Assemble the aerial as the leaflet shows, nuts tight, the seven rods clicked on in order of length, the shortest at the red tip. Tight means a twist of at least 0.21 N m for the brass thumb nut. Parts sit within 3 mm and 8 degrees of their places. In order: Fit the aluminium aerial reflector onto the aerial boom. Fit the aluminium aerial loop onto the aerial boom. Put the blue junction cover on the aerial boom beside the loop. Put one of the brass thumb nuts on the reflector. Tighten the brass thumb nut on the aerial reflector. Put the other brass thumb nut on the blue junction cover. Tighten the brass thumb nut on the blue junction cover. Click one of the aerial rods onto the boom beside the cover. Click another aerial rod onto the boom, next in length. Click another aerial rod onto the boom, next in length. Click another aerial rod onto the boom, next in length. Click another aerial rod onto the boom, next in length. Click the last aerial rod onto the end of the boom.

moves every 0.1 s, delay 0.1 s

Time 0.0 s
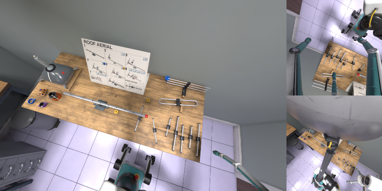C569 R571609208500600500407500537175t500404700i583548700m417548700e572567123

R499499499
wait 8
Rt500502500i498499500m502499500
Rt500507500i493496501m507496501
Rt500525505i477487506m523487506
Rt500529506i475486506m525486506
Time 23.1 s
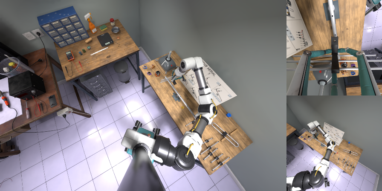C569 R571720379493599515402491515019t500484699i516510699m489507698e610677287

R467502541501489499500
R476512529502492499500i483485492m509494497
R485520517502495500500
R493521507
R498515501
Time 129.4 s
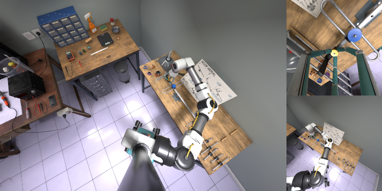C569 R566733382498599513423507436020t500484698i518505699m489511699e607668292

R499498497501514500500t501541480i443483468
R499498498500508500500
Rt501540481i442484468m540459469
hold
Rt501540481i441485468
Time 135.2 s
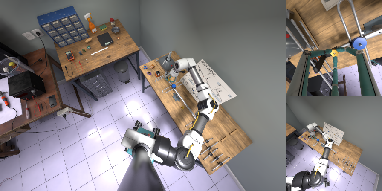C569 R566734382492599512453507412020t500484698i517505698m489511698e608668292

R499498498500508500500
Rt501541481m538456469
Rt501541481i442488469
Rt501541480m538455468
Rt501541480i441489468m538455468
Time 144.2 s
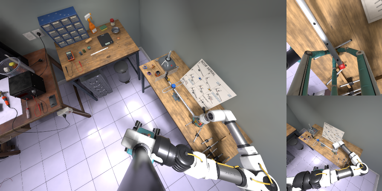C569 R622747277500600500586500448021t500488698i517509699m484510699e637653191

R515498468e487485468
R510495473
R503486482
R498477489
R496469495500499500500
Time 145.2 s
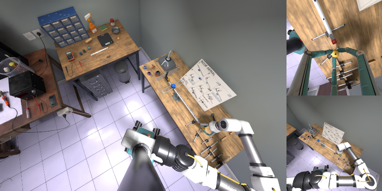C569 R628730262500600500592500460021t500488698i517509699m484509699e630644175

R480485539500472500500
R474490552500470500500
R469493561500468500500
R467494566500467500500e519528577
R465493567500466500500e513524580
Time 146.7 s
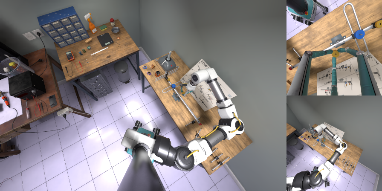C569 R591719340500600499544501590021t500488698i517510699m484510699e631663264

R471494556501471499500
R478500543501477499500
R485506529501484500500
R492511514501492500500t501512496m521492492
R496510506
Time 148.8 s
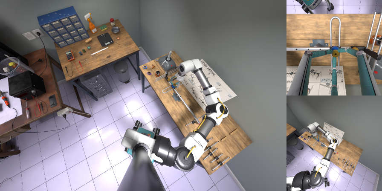C569 R576725362501600501502499600021t500488698i517510699m484510699e617664283

Rt501511496i476489490m520491492
hold
hold
R499501499
R498503500500503500500
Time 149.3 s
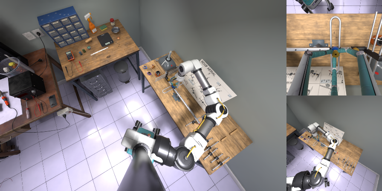C569 R576727362501600501502499600021t500488698i516511699m483510699e617665283

R498502500500522500500
R496500500500543500500t501510497i477487490m521491492
R495499500500558500500
R495499501500563501500
R496498501500564501500
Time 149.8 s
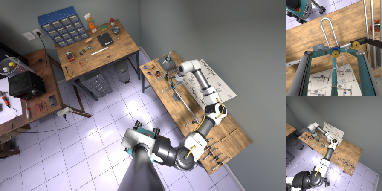C569 R576727363501600501543499590021t500488698i517510699m483510699e616666284

R496498502499565501500
R497498502499565501500t501511497i476491491m520487492
R497498503500565501500t501511497i474494491m519485492
R498498502500565500500
R498498502500565500500
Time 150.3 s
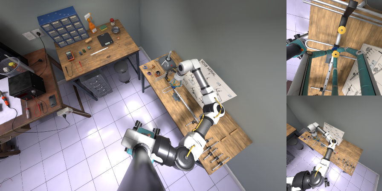C569 R575727364500600500599501513021t500489698i517507699m485513699e615668285

R499498502500565500500t501511496i474495491m519484492
R500498502500564499500t501510496
R500498501500564499500t501510496
R500498501500565500500t501511496
R500498500500565500500
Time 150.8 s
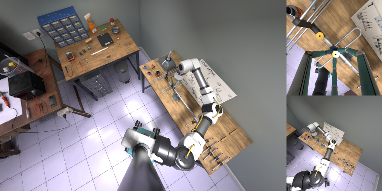C569 R575727365500600500565500424021t500488698i516509699m483511699e613670286

R500498500500565500500
R500498499500565500500e501502499
R500498499500565500500
R500498498500565500500t501511497i474495491m520485492
R500498498500564500500t501511497
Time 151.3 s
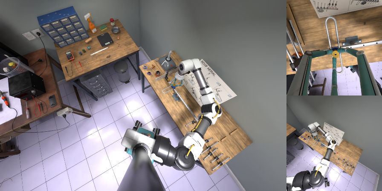C569 R576727365500600500471500404021t500488698i516509699m483511699e613672286

R500498497500564499500t501512496e502499498
R499498497500565499500t501512496m520487492e504495497
R499498497500565500500
R498498498500565500500t501512496i477489491m523492492
R498498498500565500500e502500498
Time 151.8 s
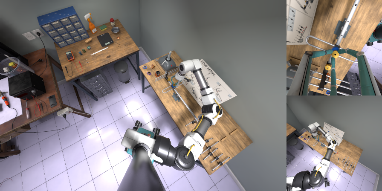C569 R577727364500600500404500472021t500488699i514513699m481506699e614672285

R497498498500565500500t501511496i478487491m523493492e503497498
R497498497500565500500
R497498497500561500500t501512496i478488491m523493492
R498498498500543500500
hold
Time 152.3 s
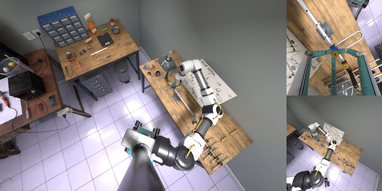C569 R577727363500600500424500565021t500488699i515511699m482508699e614672284

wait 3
Rt500506498i489494496m512496496
Rt500499500i499500500m500500501
Ri501500500m499500500
Rt500498500i501501500m499500500
Rt500498500i501501500m499501500
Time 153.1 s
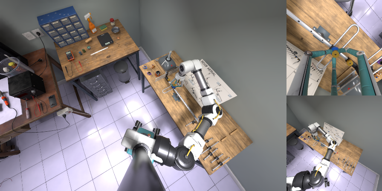C569 R577727362500600500437500578025t500486699i518511699m480510699e615672284

Rt500497500i502501500m498501500
Rt500492500i504502500m496503500
Rt500492500
Ri502500500m499501500
Ri499499500m502499500
R498499501500488500500i499499500
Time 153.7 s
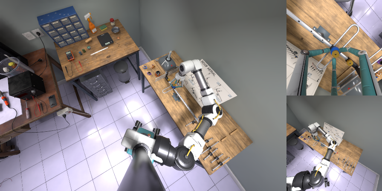C569 R577727362500600500437500578038t500477699i522513699m477513699e615672284

R496498503500467500500
R495497504500448500500m501500500
R496497502501438500500
R498498501501435500500
R500498500501435500500
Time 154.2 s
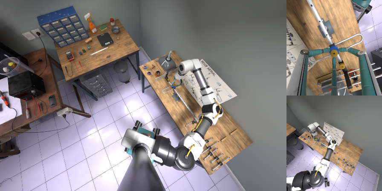C569 R576727364500600500407500536035t500476699i521512699m479512699e614670285

R499499499500435500500
R498499499500435500500
R499499499500435499500
R499498499500435500500
R499499499500435500500
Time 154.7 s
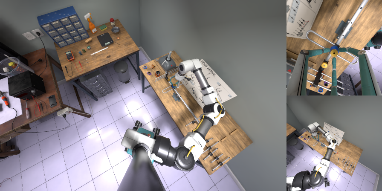C569 R576727364500600500419500441035t500476699i521512699m479512699e615667285

R499499499500435500500
R499499500500435500500
R498498500500435500500
R498499500500435500500
R499499499501434500500
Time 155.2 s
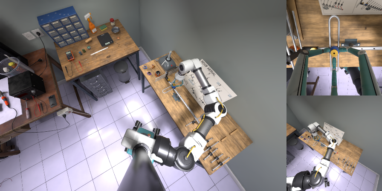C569 R576727364500600500507500400035t500476699i521512699m479512699e616665285

R499499499501434500500
R499498499500435500500
R499498499500435500500
R499499500500435500500
R499499499500435500500
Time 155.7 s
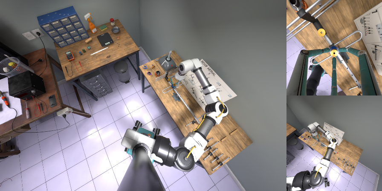C569 R576726364500600500588500453035t500476699i521512699m479512699e616663285

R499499499500435500500
R498499499500435500500
R498499499500435500500
R498499500500435500500
R499499500500434500500
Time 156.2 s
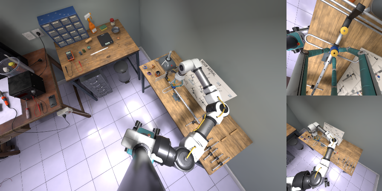C569 R576727364500600500587500549035t500476699i521512699m479512699e616661285

R499500500500446500500
R499500499500468500500
hold
hold
hold
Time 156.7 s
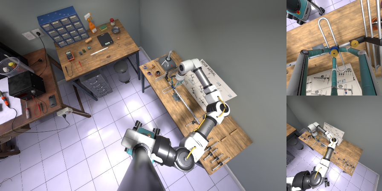C569 R576727364500600500537500593035t500476699i521512699m479512699e617660285

Rt500502500i498499500m502499500
Rt500504500i496498500m504498500
Ri496498500m504498500
Rt500504500i497498500m504498500
Rt500504500i497497500m504498500
Rt500499500i496497500m501500500
Rt500502500i496498499m504497499
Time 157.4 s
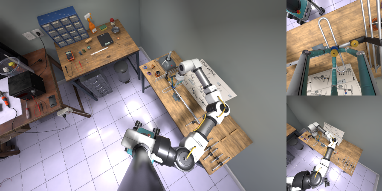C569 R576727364500600500537500593025t500481699i517510700m484510700e617660285

Rt500509497i489494495m512493495
Rt500512496i486492494m515491494
hold
R499498500500503500500
R499498500500522500500t500509497i486492495
R499498500500544500500
R498498499500559500500
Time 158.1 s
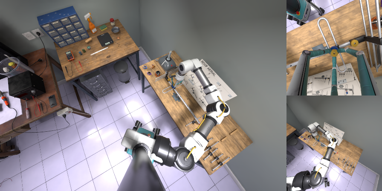C569 R576727364500600500543500590023t500482699i516509699m485509699e617660285

R498498499500564500500
R498498499500565499500
R499498499500565499500
R498498499500565500500t500511496i484492494m516491494
R499498499500565500500t500510497i486493495m514492495
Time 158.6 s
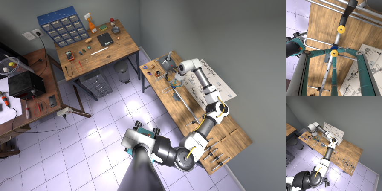C569 R576727364500600500599500517023t500482698i516509699m485509699e616662285

R499498499500566500500
R499498500500566500500
R499498499500566500500
R499498499500565499500t500511497i484492494m516490494
R499498499500565499500t500509497i486493495m513491495
